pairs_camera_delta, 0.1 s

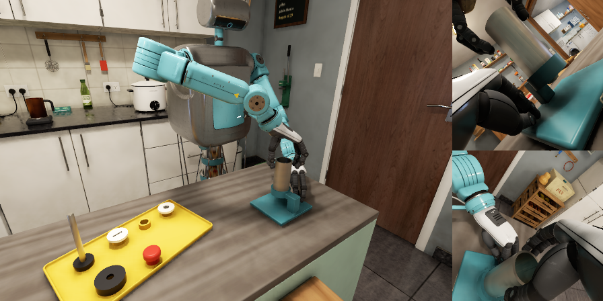R 177 40 684, -1 93 36, 99 -4 13, 58, tips 15 10 125, 24 83 126, 7 84 126. L 234 155 741, -2 95 -30, 2 30 95, 0, tips 13 -48 122, 22 -51 126, 4 -51 126. Base. Camera 437, 1 -93 -36

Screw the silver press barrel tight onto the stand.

R: position x=-1 y=+1 z=+0 rotation rx=+0.2 ry=-18.5 rz=-7.5 grip=-1 thumb thumb_x=+0 thumb_y=+0 thumb_z=+0 index index_x=+0 index_y=+1 index_z=+0 middle middle_x=+0 middle_y=+0 middle_z=+0 | L: position x=+1 y=+6 z=+3 rotation rx=+0.7 ry=-0.1 rz=-0.1 thumb thumb_x=+3 thumb_y=+1 thumb_z=+1 index index_x=-1 index_y=+8 index_z=-3 middle middle_x=+1 middle_y=+5 middle_z=-2 | base forward=+0 left=+0 turn_left=+0.0
